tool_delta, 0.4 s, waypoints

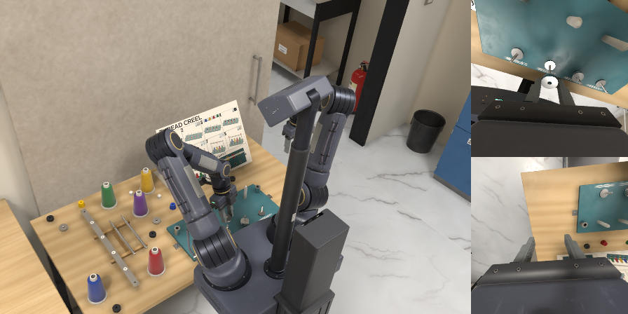R 320 1215 1532, 0 100 0, -78 0 -62, 60. L 56 1332 1231, 20 97 -15, 58 0 81, 32. Base. Camera 1436, 4 64 77, 100 -7 0

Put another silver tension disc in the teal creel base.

R500501500500500500500 L499502509500500500487 B500500500
